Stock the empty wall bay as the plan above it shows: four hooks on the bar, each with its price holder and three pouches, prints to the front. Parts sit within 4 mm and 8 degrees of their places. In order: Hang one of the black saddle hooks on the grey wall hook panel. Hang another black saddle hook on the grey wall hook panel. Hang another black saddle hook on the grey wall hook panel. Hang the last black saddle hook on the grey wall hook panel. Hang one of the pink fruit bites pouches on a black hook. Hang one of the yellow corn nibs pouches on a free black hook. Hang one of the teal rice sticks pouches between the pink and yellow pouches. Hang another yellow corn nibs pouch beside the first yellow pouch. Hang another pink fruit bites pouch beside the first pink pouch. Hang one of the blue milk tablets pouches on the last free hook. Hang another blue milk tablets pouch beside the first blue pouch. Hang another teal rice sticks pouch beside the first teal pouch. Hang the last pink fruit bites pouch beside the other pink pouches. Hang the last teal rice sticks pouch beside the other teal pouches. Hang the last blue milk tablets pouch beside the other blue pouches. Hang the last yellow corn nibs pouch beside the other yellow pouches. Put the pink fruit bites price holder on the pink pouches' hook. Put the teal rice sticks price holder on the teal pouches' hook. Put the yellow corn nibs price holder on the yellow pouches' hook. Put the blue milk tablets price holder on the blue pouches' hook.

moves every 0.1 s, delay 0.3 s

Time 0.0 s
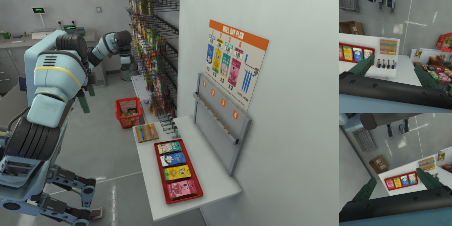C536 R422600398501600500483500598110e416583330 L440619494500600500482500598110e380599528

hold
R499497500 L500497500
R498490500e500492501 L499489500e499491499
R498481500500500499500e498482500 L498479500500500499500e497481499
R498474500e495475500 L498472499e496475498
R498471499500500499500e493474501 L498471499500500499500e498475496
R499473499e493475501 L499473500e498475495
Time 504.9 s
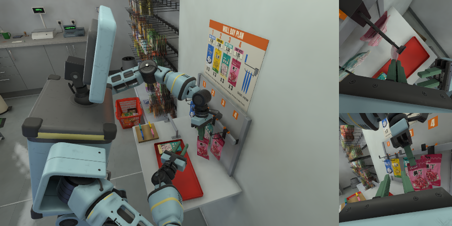C536 R517664406545488588589500454030e501650283 L541666414505597476432486428002e474598468

hold
R499500498498499501514 L498500500501504499500
R497501495495498502500 L495500500502508499500
R495501491492498504500 L491499499503515498500
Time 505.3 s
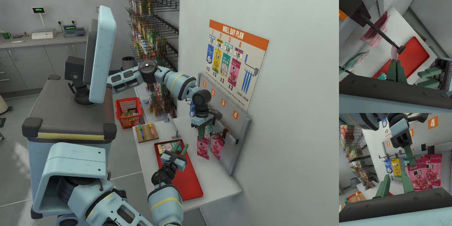C536 R517664406545488588589500455030e501650283 L541666414505597476432486428002e474598468

R494502489490497505500 L487498499504521497500
R494502491491497505500 L484496499505527496500
R496501494494498503500 L483495500505531496500e497493504
R498500497497499502500 L483494501505532497500e496492504
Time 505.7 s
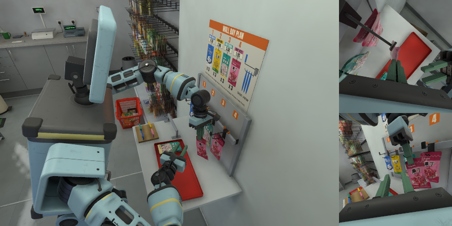C536 R516664404543498590590500457030e501647280 L538666413504598479420490440002e474598469

L483493504506532497500e496493505
L483490506506533498500e496495506
L484488506505532499500e496495506
L486490507504529499500e497495505
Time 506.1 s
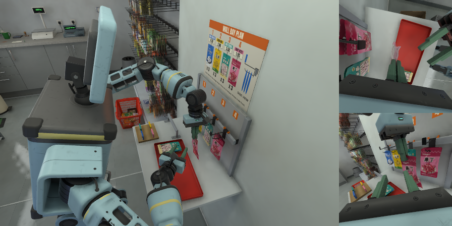C536 R514665401541507591591500459044e501641277 L531664414501599485402498481002e473595471

L489490507503525499500e497494504
L493491505502518500500
L495495503502511501500
L498498502501505500500
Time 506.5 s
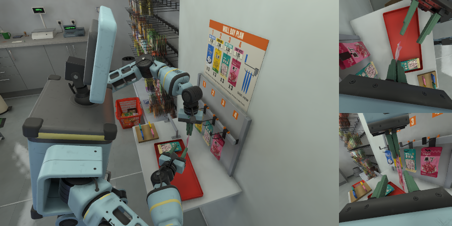C536 R514665401541507591591500459044e501641277 L524659417498600491404501527002e471593474

hold
R502500503
R504500507
R506501512
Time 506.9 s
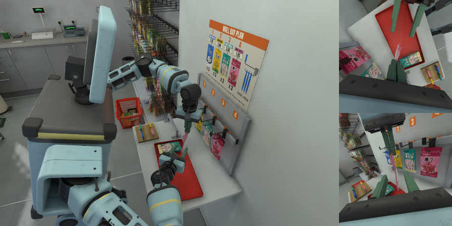C536 R515665401541507591591500459044e501641277 L522657418497600494409500540002e470591475

R507502516
R508501517
R508501517
R506501513
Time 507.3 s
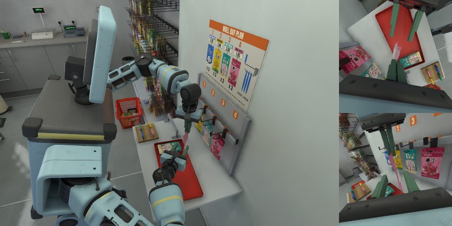C536 R516665405541507591591500459044e503641280 L523657418497600494409500540002e470591475

R504501509500500500463
hold
hold
R500500500
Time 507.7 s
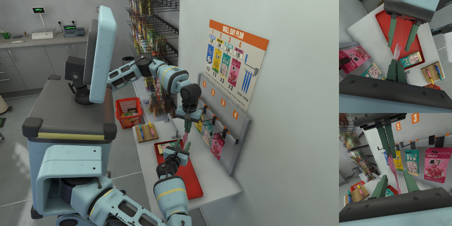C536 R519666411540507591591500459044e506642287 L523657418497600494408500540002e470591475

hold
hold
R500500500500500500495
hold
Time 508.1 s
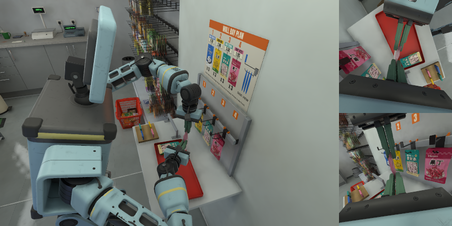C536 R520666412540507591591500459004e507643288 L523657418497600494409500540002e470591475

hold
hold
hold
hold
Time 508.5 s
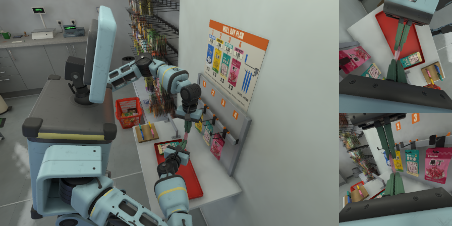C536 R520666412541507591591500459002e507643288 L523657418497600494408500540002e470591475

hold
hold
L500500500500500500518
hold
hold
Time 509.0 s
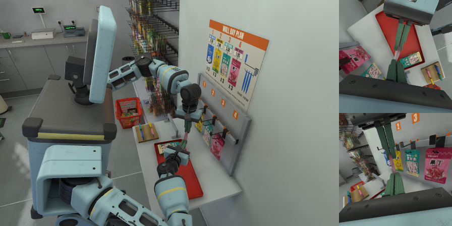C536 R520666412541507591591500459002e507643288 L523657418497600494408500540002e470591475

hold
L500501500499500501500
L501502502496499502500
L502503504492498503500
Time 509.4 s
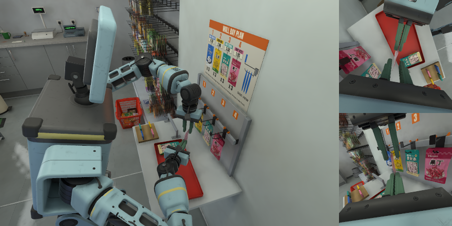C536 R520666412541507591591500459002e507643288 L523657418497600494408500540020e470591475

L502504506489497504500
L502504506489497505500
L502503504491497504500
L501502502494498502500
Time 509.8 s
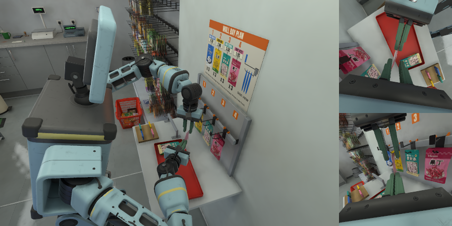C536 R520666412541507591591500459002e507643288 L523658418496599490408500539020e469594477

hold
L500500500
L500500500500500500488
L500500500
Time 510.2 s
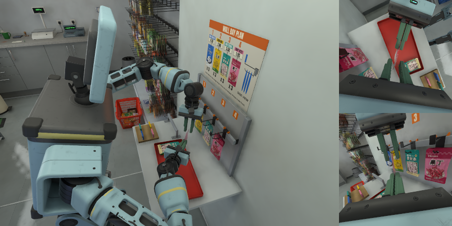C536 R520666412541507591591500459002e507643288 L524659420491596474406500535020e469599482

hold
hold
L500500500500500500494
hold
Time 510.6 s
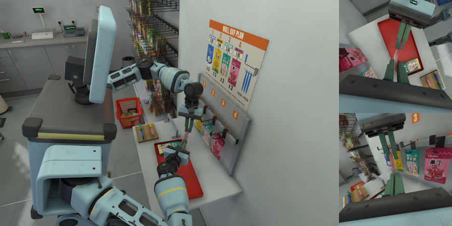C536 R520666412541507591591500459002e507643288 L524659420490596474406500535006e469599483

hold
hold
hold
R500500500500500500528
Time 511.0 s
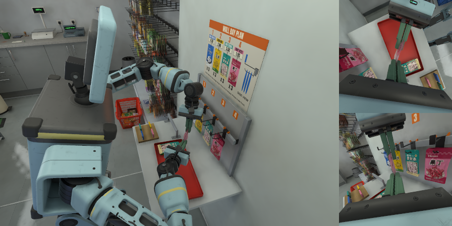C536 R520666412541507591591500459002e507643288 L524659420490596474406500535002e469599483

L501500500501500500500
R498499497 L502500499501497501500
R496499492 L505500497501492501500
R494499486500500499500 L508501494501486502500
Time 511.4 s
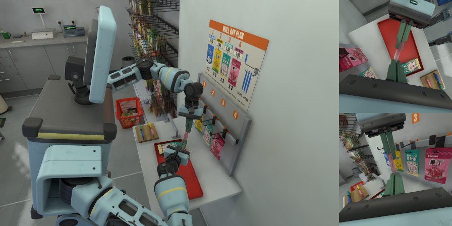C536 R520666412541507591591500459002e507643288 L524659420490596474406500535002e469599483

R492499482502501498500 L510503492502480502500e504495489
R493498485507502497500 L511505491502474503500e504494488
R497496491511503495500 L512505490502471503500e504494487
R501497499510503494500 L512507491501469504500
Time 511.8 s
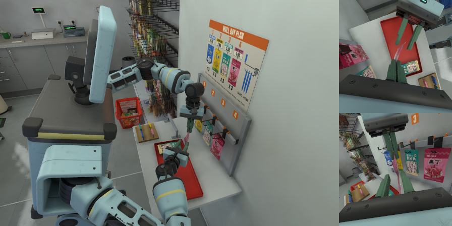C536 R518665409541507591591500459030e505642284 L526659419491596474403498524002e470599480

R504498506508502495500 L513508492501469504500
R503499506505501498500 L514508494500469503500
L515508496500469503500
L516505499500472503500e503498489
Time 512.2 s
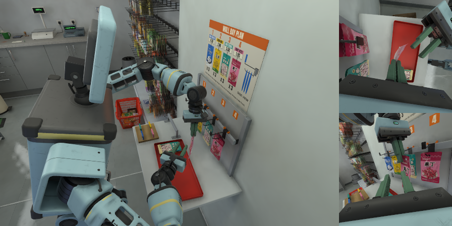C536 R517664405544493589590500456030e501649281 L531662415497597475402492483002e472597475

L515504501500477502500e503497489
L512502501500483501500
L508501501500489501500
hold
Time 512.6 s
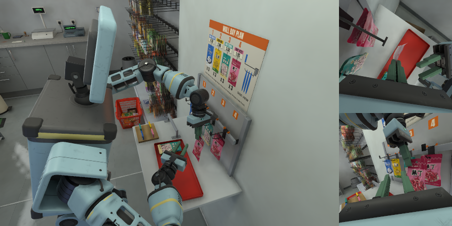C536 R517664406545488589589500455030e501652283 L536665413502597475417488446002e473597470

L501501501
L500500500500500500500
L500500500
hold
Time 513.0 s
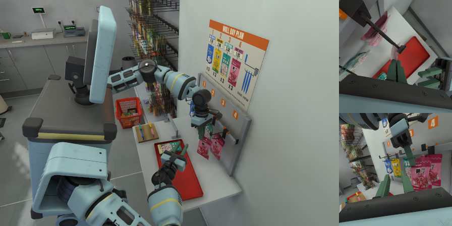C536 R517664406545488589589500455030e501652283 L541666414505597476431486429002e474597468

hold
hold
hold
hold
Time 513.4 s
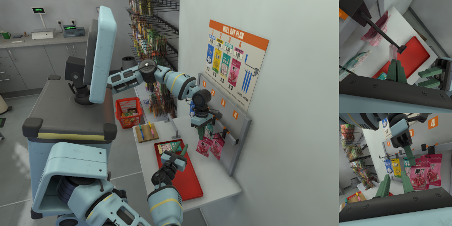C536 R517664406545488589589500455030e501652283 L541666414505597476431486428002e474597468

hold
hold
hold
L502499499499503501500
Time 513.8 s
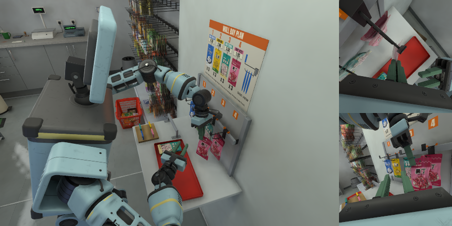C536 R517664406545488589589500455030e501652283 L541666414505597476431486429002e474597468

L505497498498506502500
L509494497497510503500
L511493497497512503500
L510494498497510502500
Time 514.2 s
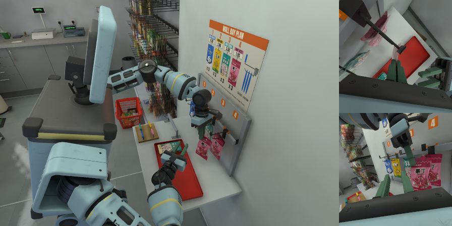C536 R517664406545488589589500455030e501652283 L541666414504597476430486430002e475598467

L508496499498507502500
L506498501499504501500
L504500501
hold
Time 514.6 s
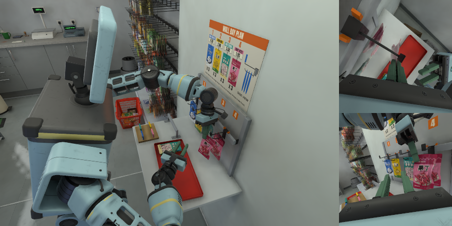C536 R517664406545488589589500455030e501652283 L545664413496596471421480442002e477603461

hold
hold
hold
hold
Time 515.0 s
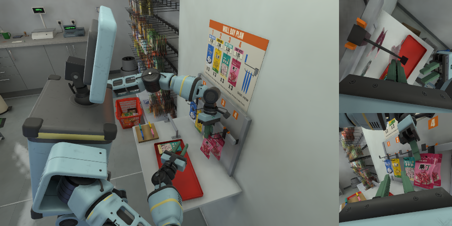C536 R517664406545488589589500455030e501652283 L547663413494595471420478445002e478605458

hold
hold
hold
hold
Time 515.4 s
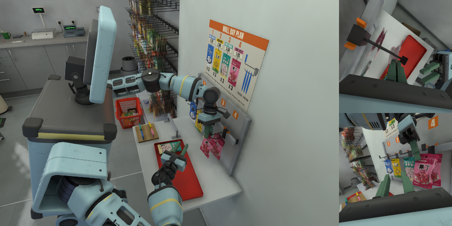C536 R517664406545488589589500455030e501652283 L547663413495595471420478445002e478605458

hold
L501498501
L502497502
L502497502
